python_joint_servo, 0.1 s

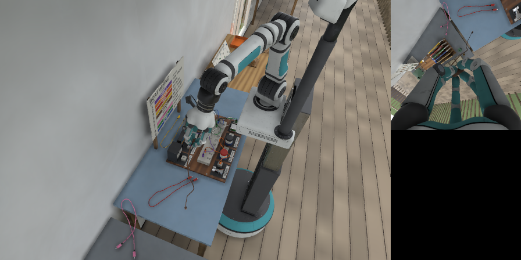R joints -69 10 91 -2 62 -107, 278 538 1484, 14 26 -95, -99 7 -13, 12, tips 0 -9 146, 19 -8 147, 9 13 145, -10 14 146, -14 -6 147. Torso joints 954. Base. Camera 84 1070 2196, 22 -62 -76, -93 -38 4
arm.servo_j([-1.201, 0.174, 1.584, -0.043, 1.083, -1.870])
arm.gripper.move(0.012)
arm.move_thumb(0.000, -0.009, 0.146)
arm.move_index(0.019, -0.008, 0.147)
arm.move_middle(0.009, 0.013, 0.145)
arm.move_ring(-0.010, 0.014, 0.146)
arm.move_little(-0.014, -0.006, 0.147)
torso.move(0.954)
base.move(0.000, 0.000, 0.000)

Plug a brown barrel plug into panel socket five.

arm.servo_j([-1.205, 0.212, 1.629, -0.032, 1.063, -1.850])
arm.gripper.move(0.000)
arm.move_thumb(-0.003, 0.003, 0.138)
arm.move_index(-0.006, 0.005, 0.129)
arm.move_middle(0.009, -0.005, 0.137)
arm.move_ring(-0.001, -0.007, 0.131)
arm.move_little(0.006, 0.001, 0.134)
